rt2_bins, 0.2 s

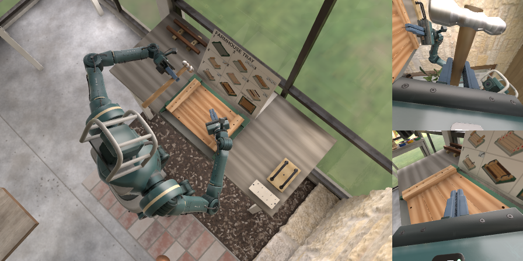R 493 26 97, 32 89 -34, 94 -34 0, 2. L 433 230 245, -1 -99 14, -26 14 96, 22. Base. Camera 164 -442 1744, 12 26 -96, 80 -60 -6

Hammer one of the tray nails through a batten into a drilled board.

0 134 166 129 128 129 145 254 128 128 128 128 128 128 253 128 128 128
